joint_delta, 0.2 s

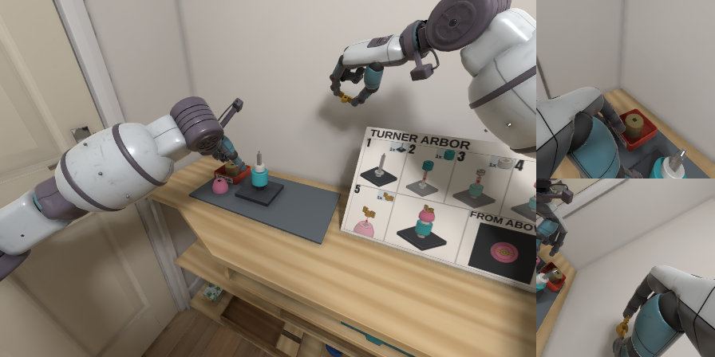R joints 116 39 -46 98 70 -63 -17, 885 -99 345, 60 9 -79, 38 84 39, 20, tips 22 30 153, 23 85 154, 9 56 78. L joints 101 48 -52 115 36 -93 111, 841 220 144, 45 -36 -82, -62 -78 0, 45, tips 21 -13 153, 21 -103 155, 9 -54 93. Torso joints 278. Base. Head 9 30. Camera 268 14 432, 85 14 -50, 16 -99 0

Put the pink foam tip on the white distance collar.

R499500500501499500500485t502514497i502487497m500500500 L464554514509510550489501t500501500i500500500m500500500 T501 B500500500
